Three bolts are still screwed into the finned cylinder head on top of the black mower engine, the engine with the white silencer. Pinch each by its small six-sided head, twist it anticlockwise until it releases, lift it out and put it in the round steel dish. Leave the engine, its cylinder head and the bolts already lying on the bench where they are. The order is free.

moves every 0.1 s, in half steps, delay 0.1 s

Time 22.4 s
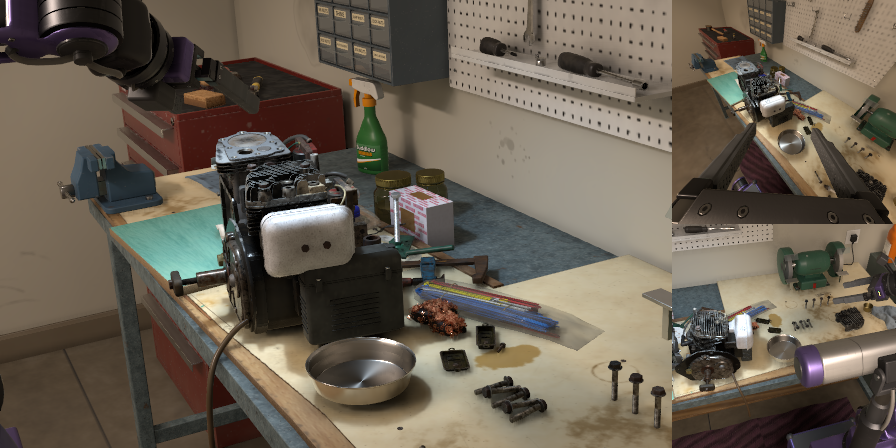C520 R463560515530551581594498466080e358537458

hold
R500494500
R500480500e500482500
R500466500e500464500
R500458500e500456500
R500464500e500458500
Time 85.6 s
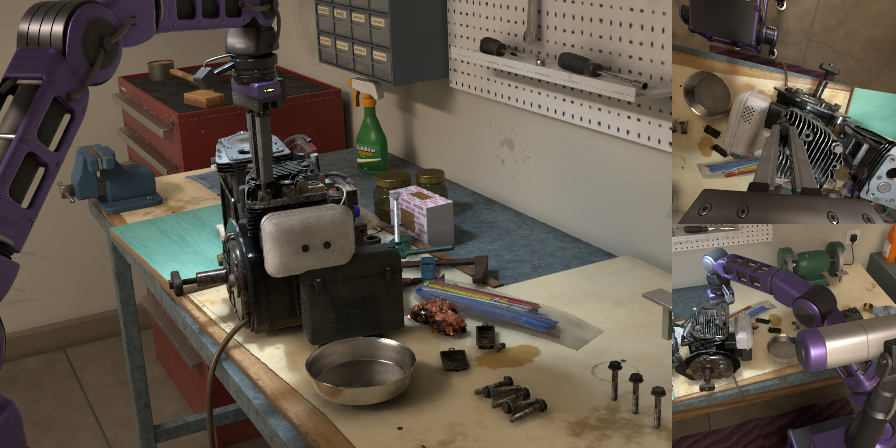C520 R466607610500600500439500579012e423544534

R500502500502382500500
R500502500502382502500
R500502498500382502500
R500502498500382502500
R500502498502382502500e510502495
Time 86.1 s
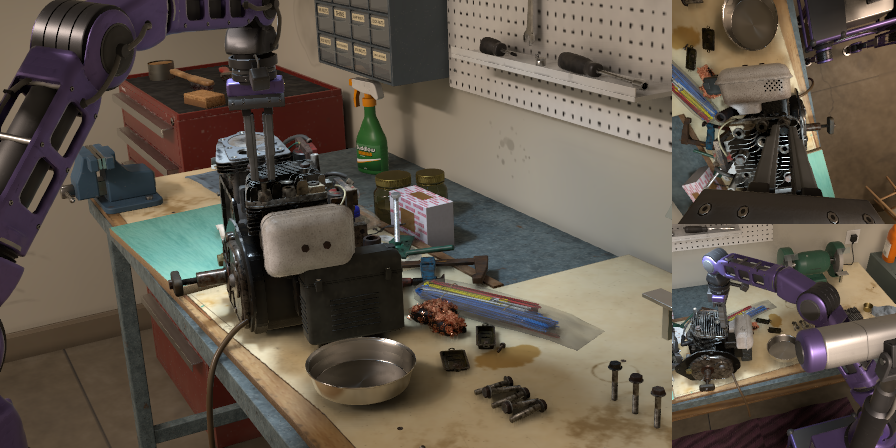C520 R466607610500600500402500482012e427544532

R500502498502382502500
R500502498502384500500
R500502500500382500500
R500500500500382500500
R500500500502386500500
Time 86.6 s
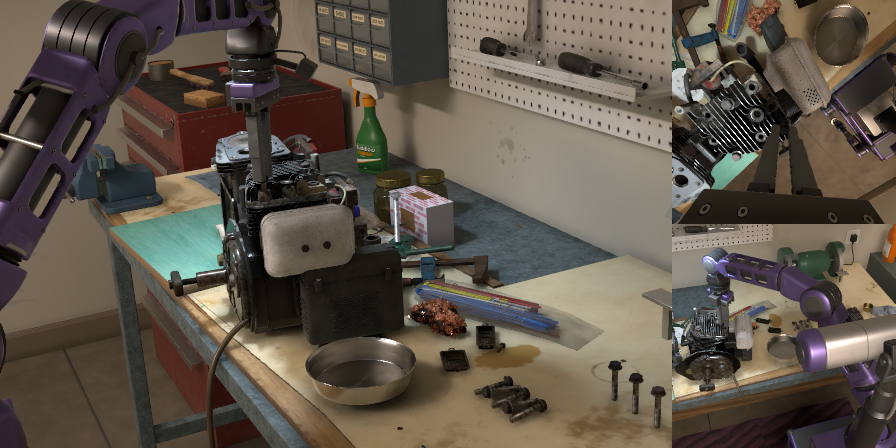C520 R466607610500600500472500404012e431545530

R500500500502400502500
R500500500502420502500
R500500500502452500500
hold
R500500500500498500500
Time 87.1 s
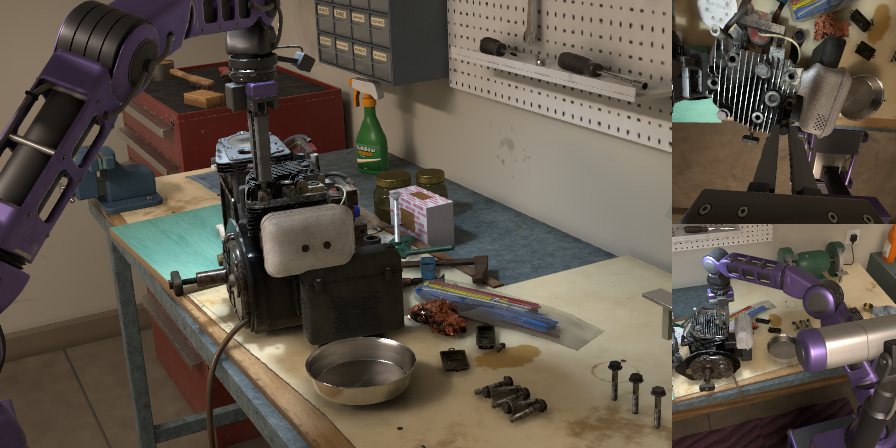C520 R466607610500600500541500409012e434546528

hold
hold
R500500500500532500510
R500500500500566500509
R500500500498592500500
R500502500498608500500
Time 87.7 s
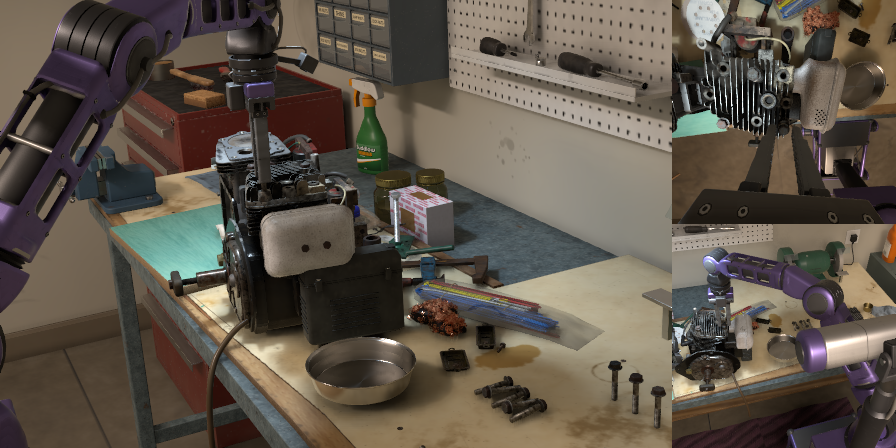C520 R466607610500600500518500402021e434545529

R500502500498616500500
R500500500498618500500
R502498500498618498500
R500500500498618498500
R500500500498618500500
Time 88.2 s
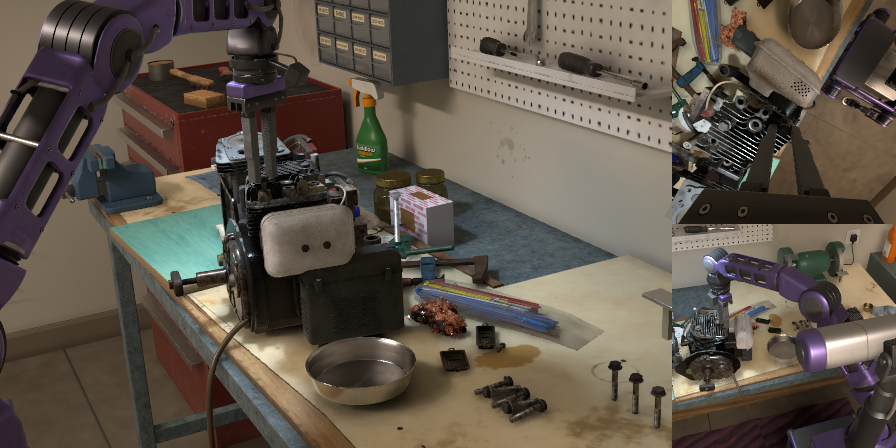C520 R466607610500600500423500436021e429544531

R500500500498620500500
R500500500498618500500
R500498500500618498500
R502500500500618498500
R500500500498618500500
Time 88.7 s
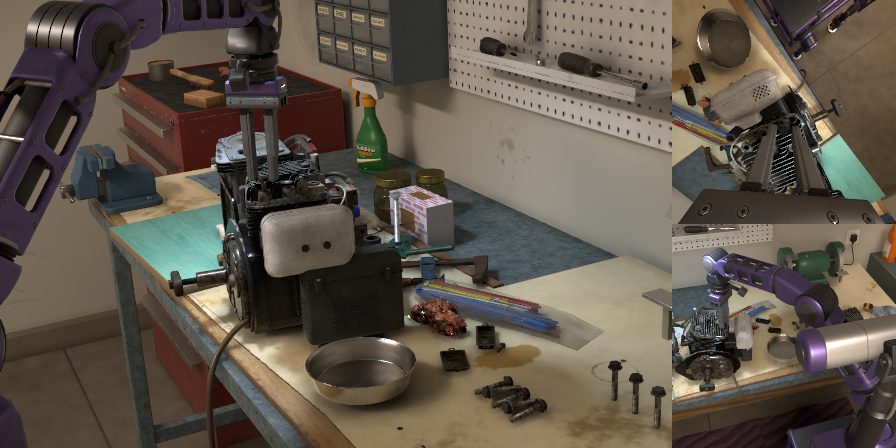C520 R466607610500600500408500539021e425544533

R500502500498618500500
R500502500498618500500
R498498500500618500500
R500500500500618498500
R500500500498618498500
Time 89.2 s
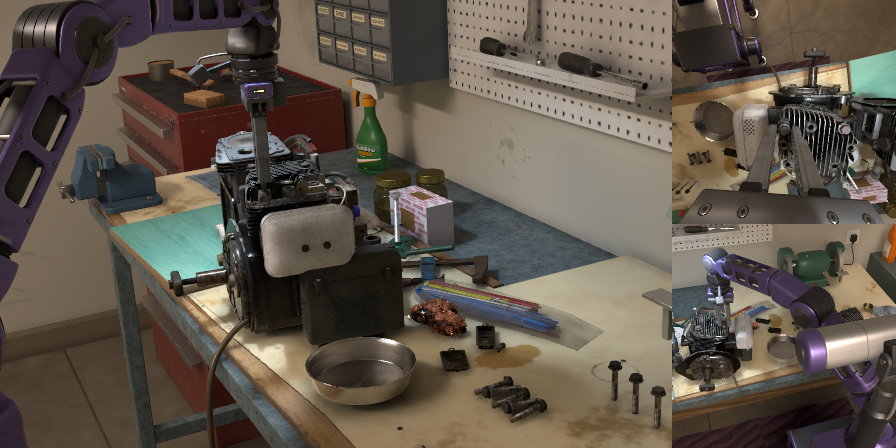C520 R466607610500600500493500600021e421544535

R500500500498618500500
R500500500500618500500
R500500500500618498500
R500500500498618498500
R500500500498612500500
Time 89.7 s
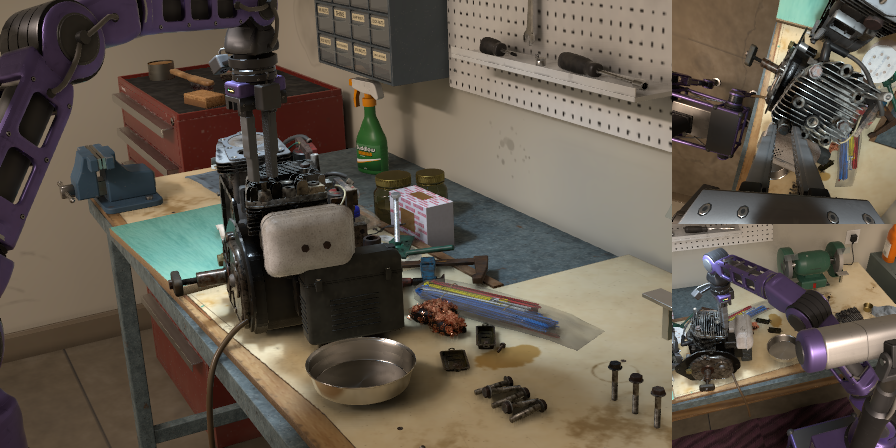C520 R466607610500600500586500551021e417544538

R500500500500582500500
R500500500500546500479
R500500500500508500500
R502500500500476500500
R502500500500434500500
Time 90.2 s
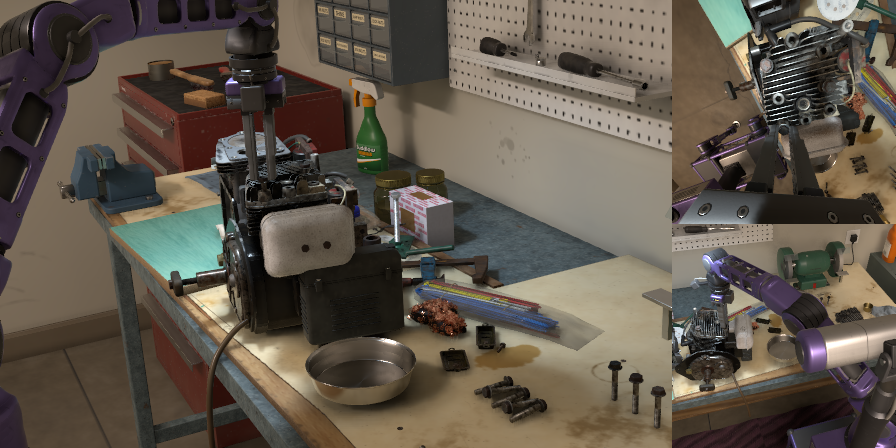C520 R466607610500600500600500493013e415545540

R502500500502400500500
R500500500502384500500
R500500500502382500500
R500500500500382502500
R500500500500382502500
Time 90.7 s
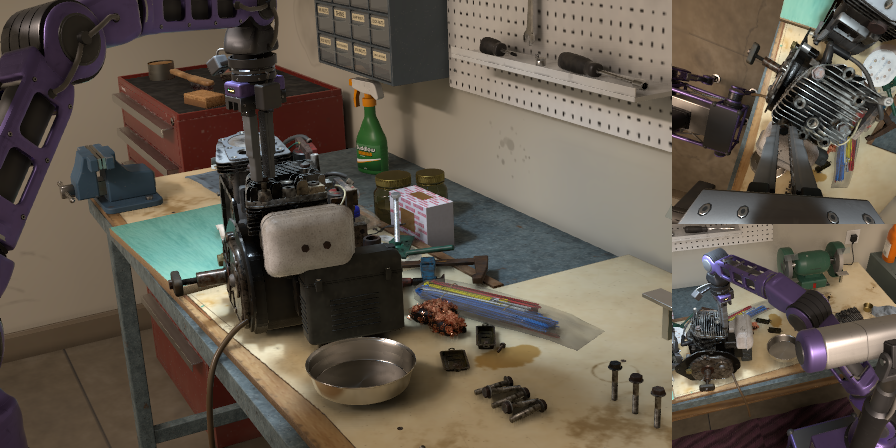C520 R466607610500600500570500572012e418544537

R500500500502382502500
R500500500502382502500
R500500500502382502500e510500495
R500500500502382500500
R500500500502382500500
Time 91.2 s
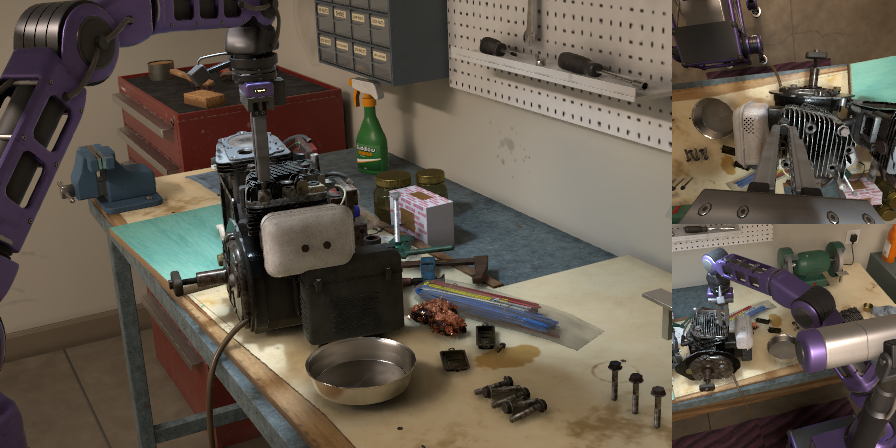C520 R466607610500600500468500595012e422544535

R500500500500382500500
R500500500500382500500
R500500500502382502500
R500500500502382502500
R500500500502382502500
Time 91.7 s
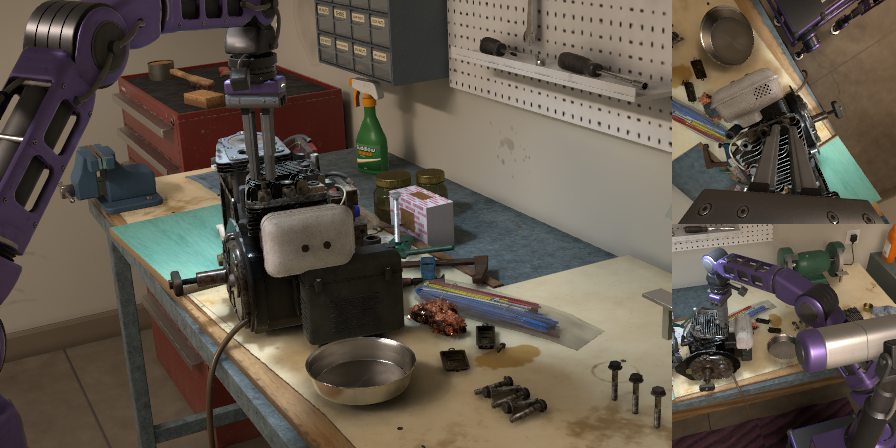C520 R466607610500600500401500515012e426544532

R500500500500382500500
R500500500502382500500
R500500500502382502500
R500500500502382502500
R500500500502382500500
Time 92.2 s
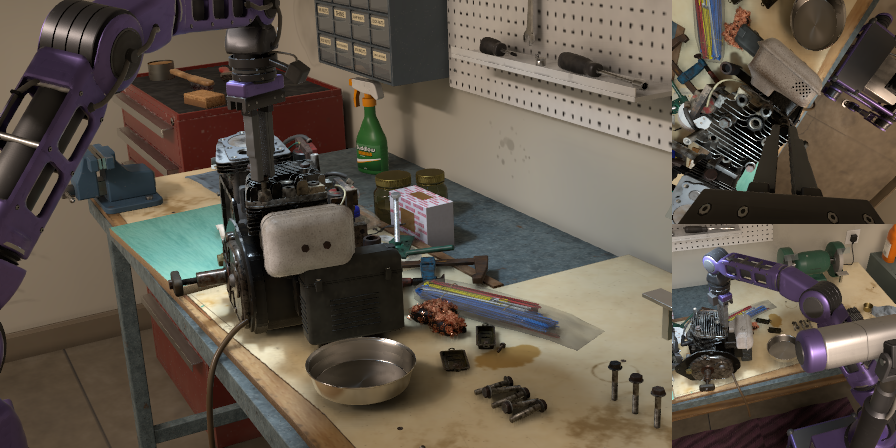C520 R466607610500600500442500419012e430545530

R500500500502386500500
R500500500502400500500
R500500500502418502500
R500500500500452500500
R500500500500484500500
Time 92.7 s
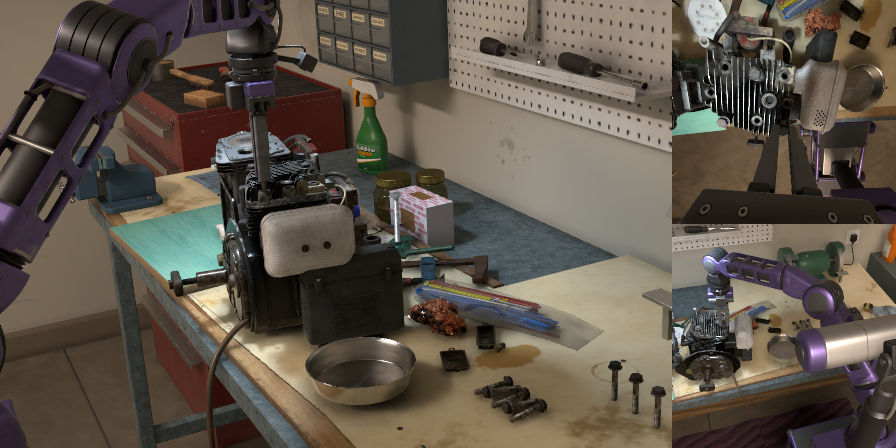C520 R466607610500600500534500406012e435546529

hold
hold
R500500500500532500510
R500500500500566500509
R500500500500594500500
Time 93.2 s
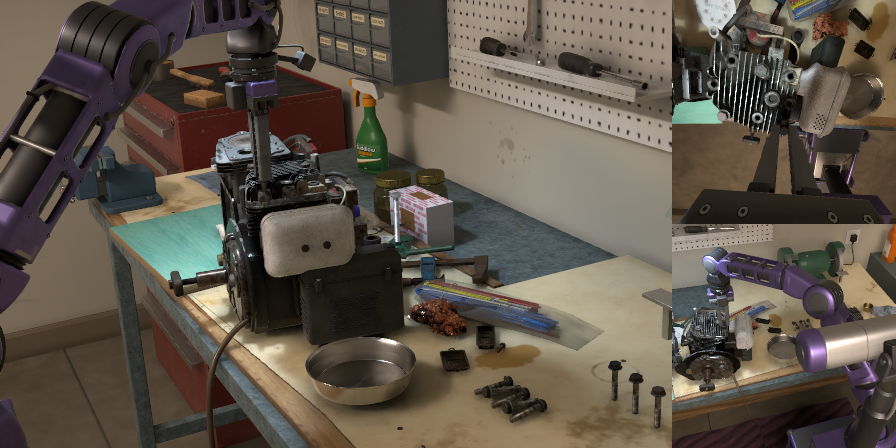C520 R466607610500600500532500405017e435546529

R500500500498610500500
R500500500498616500500
R500500500498618500500
R500500500498618498500
R500500502498618498500
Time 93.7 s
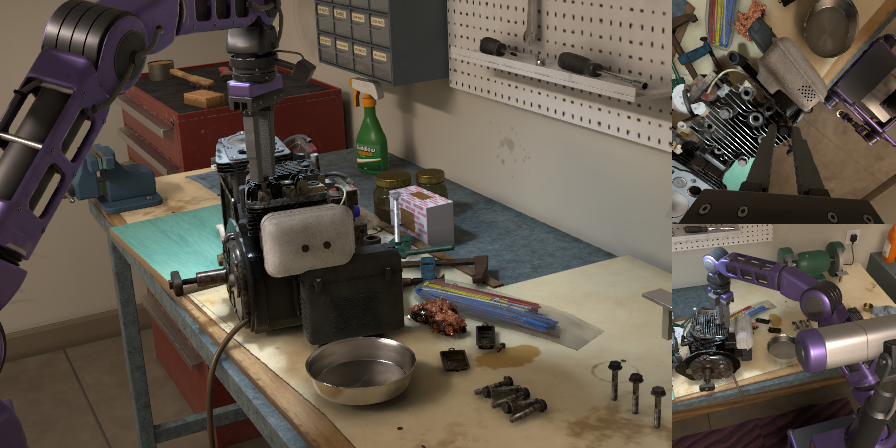C520 R466607610500600500439500421021e431544530

R500500500498618500500
R500500498498618500500
R500500500498618500500
R500500500500618498500
R500500500500616498500
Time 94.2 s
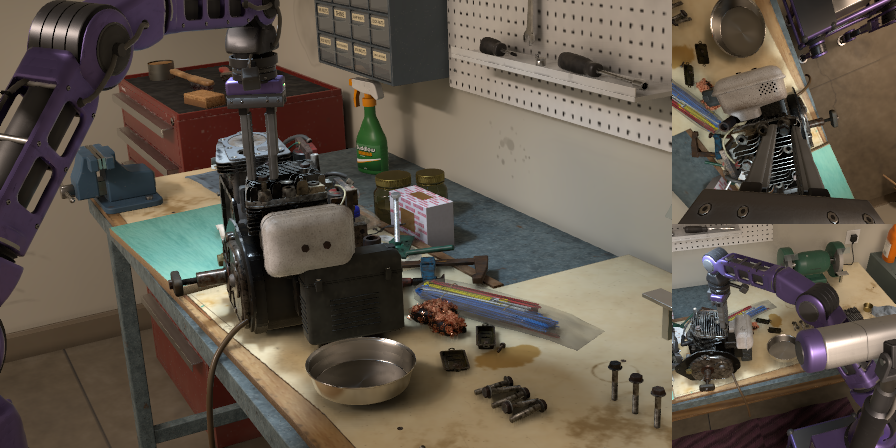C520 R466607610500600500402500519021e426544533

R500500500498618500500
R502502500498618500500
R500502500498618500500
R498498500500618500500
R500500500500618498500
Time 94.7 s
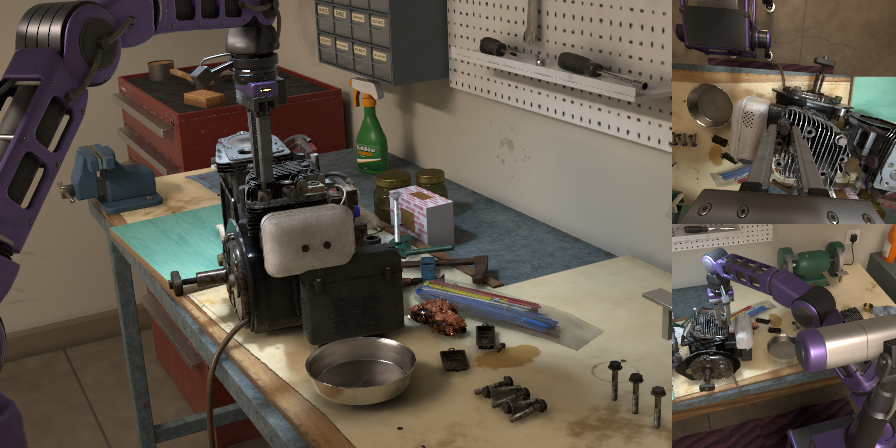C520 R466607610500600500472500596021e422544535

R500500500498618498500
R500500500498618500500
R502500500500618500500
R500500500500618498500
R498500500500618498500
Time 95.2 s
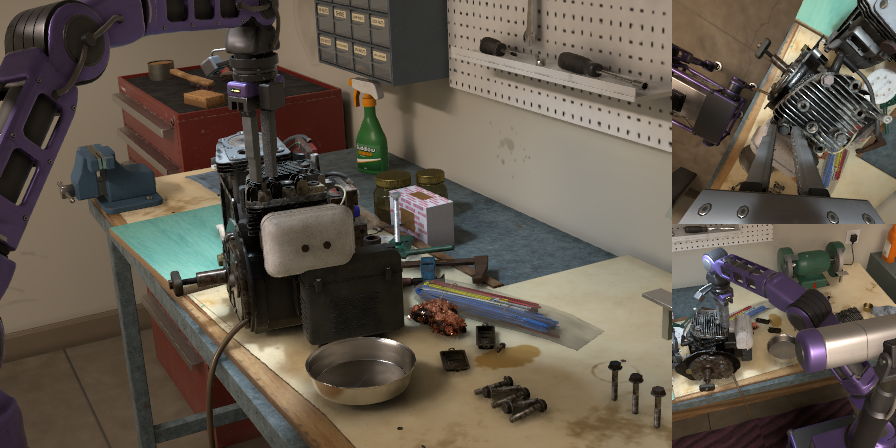C520 R466607610500600500573500569021e418545537

R500500500498612500500
R500500500500582500500
R500502500500546500479
R500500500500508500500
R502500500500476500500
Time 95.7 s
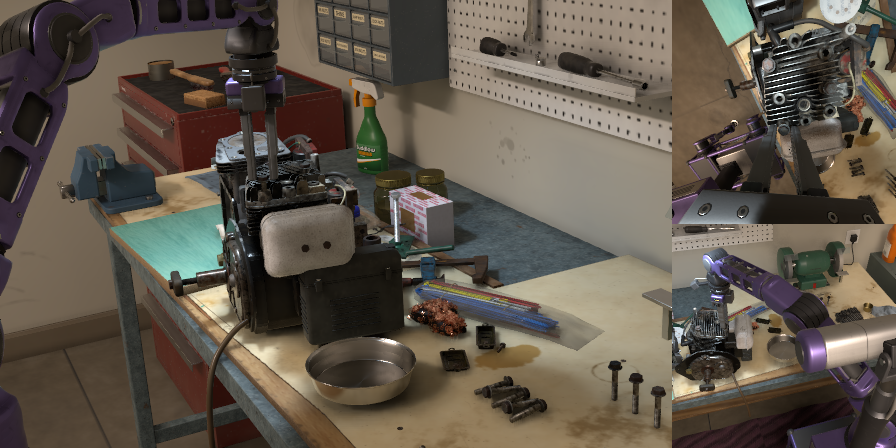C520 R466607610500600500600500493013e415545539

R502500500500434500500e502498498
R502500500500400500500
R500500500502386500500
R500500500502382502500
R500500500500382502500
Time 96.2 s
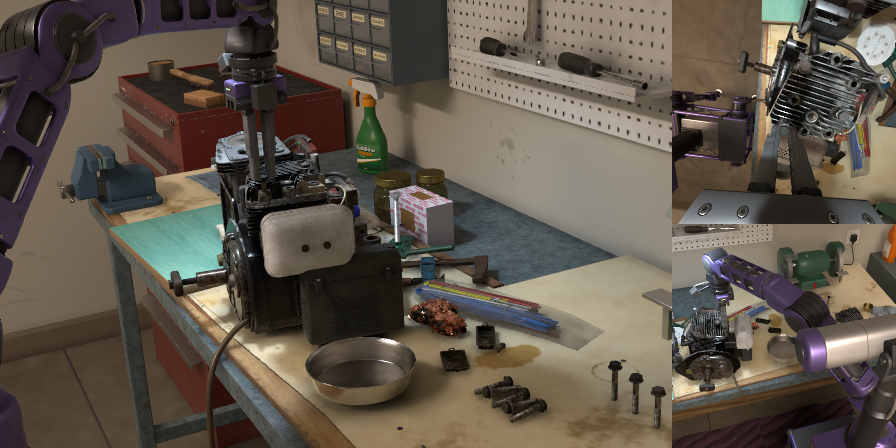C520 R466607610500600500584500555012e416544538

R500500500500382502500
R500500500502382502500
R500500500502382502500
R500500500502382502500
R500500500500382500500
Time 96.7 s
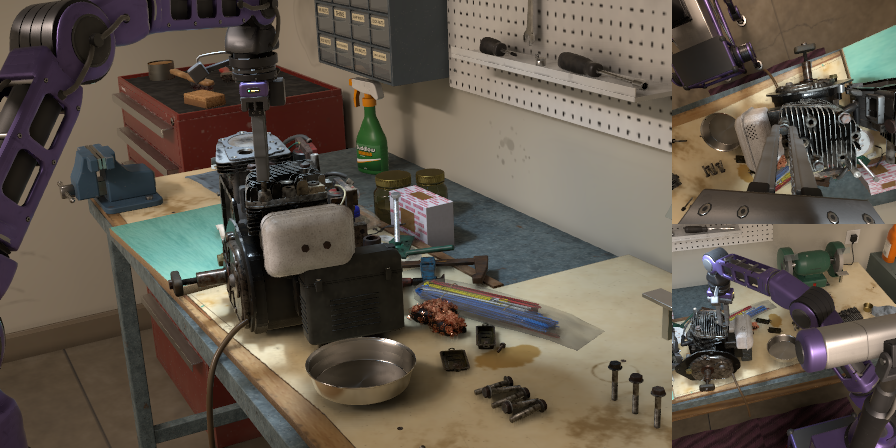C520 R466607610500600500489500599012e421544535

R500500500502382500500
R500500500502382502500
R500500500502382502500
R500500498500382500500
R500500498502382500500
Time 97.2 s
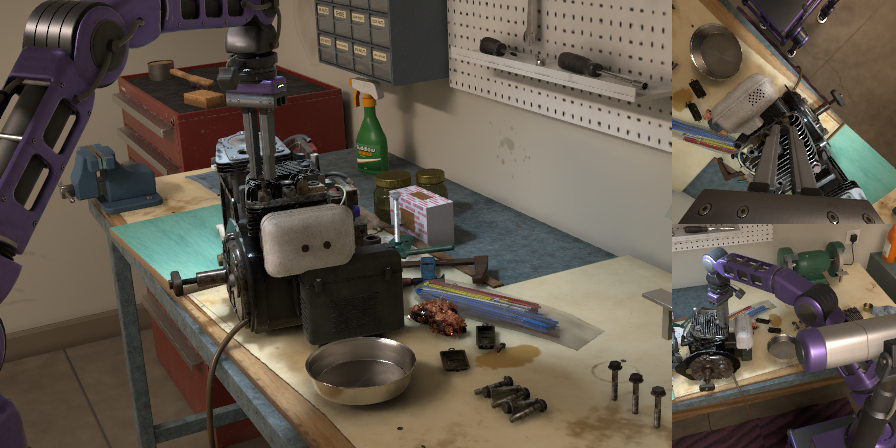C520 R466607610500600500407500536012e425544533

R500500498502382502500
R500500498500382502500
R500500498500382500500
R500500498502382500500
R500500500502382502500
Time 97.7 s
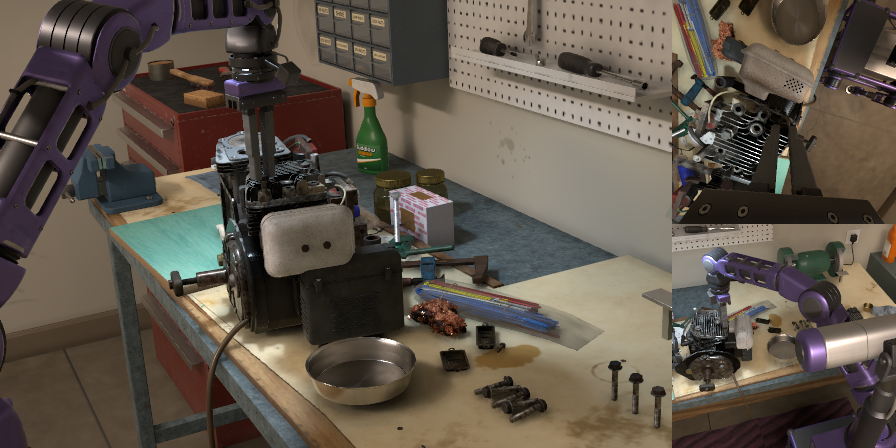C520 R466607610500600500426500433012e430544531

R500500500500382502500
R500500500502386500500
R500500500502400500500
R500500500502420500500
R500500500502452500500
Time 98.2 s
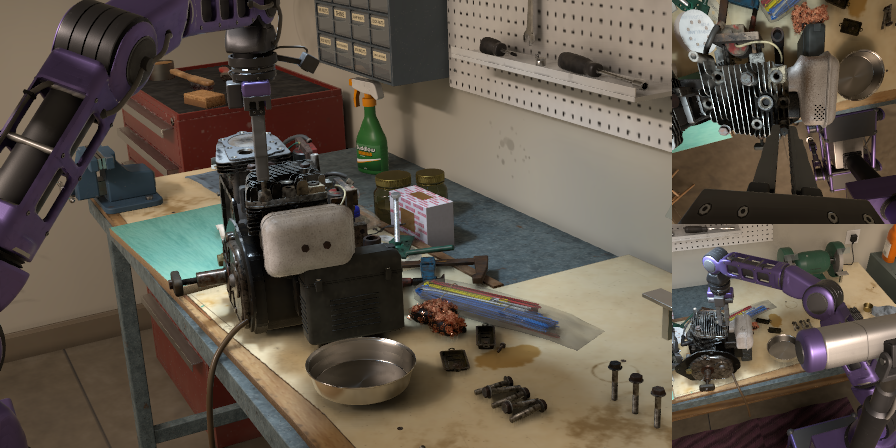C520 R466607610500600500520500402012e434545529

hold
hold
hold
R500500500500532500510
R500500500500566500509
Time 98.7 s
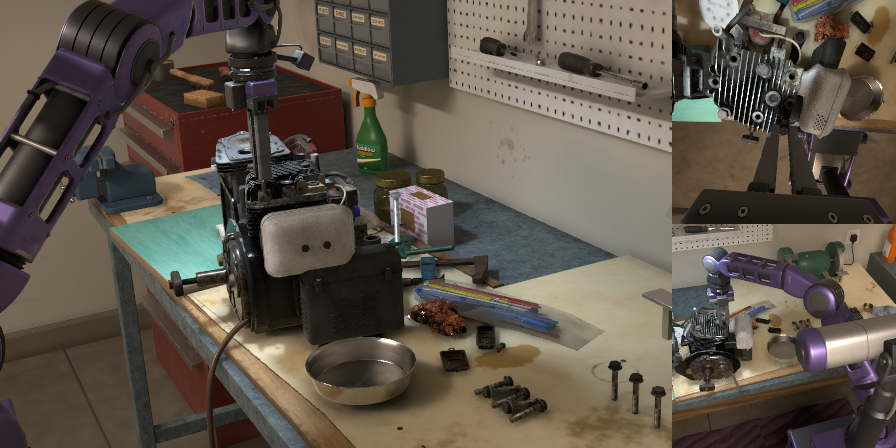C520 R466607610500600500540500409012e435545528

R500500500500592500500
R500500500498610500500
R500500500498616500500
R500500500498618500500
R500500500498618500500
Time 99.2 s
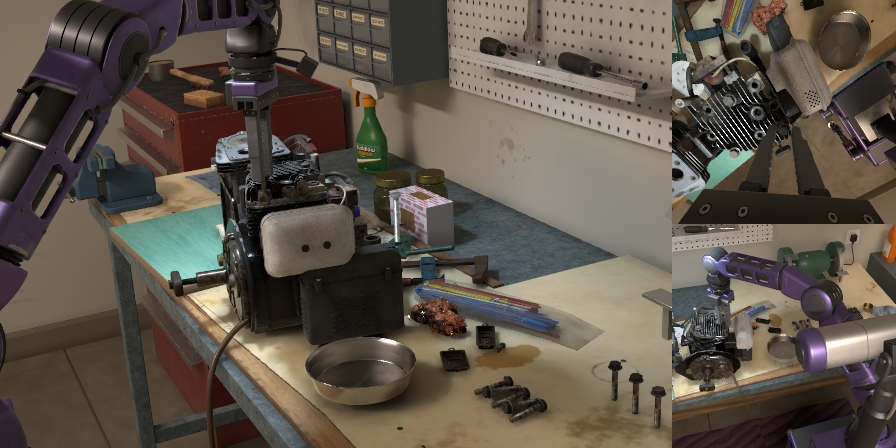C520 R466607610500600500458500409021e432544530

R500500500498618500500
R500500500500618498500
R500500500500618498500
R500500500498618500500
R502500500498618500500
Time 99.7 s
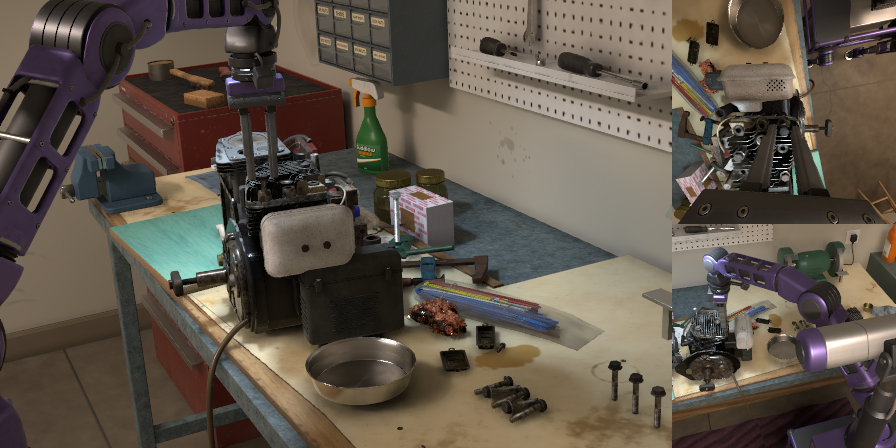C520 R466607610500600500400500497021e427543531

R500500500498618500500
R500500500498618500500
R500502500498618500500e479502512
R500500500500618498500
R500498500500618498500
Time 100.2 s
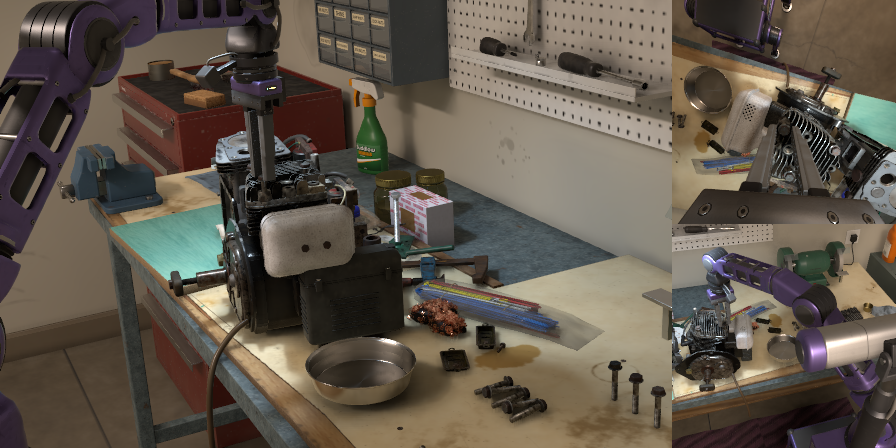C520 R466607610500600500452500587021e423544535

R502500500498618500500
R500502500498618500500
R498500500500618498500
R500498500500618498500
R502500500498618500500
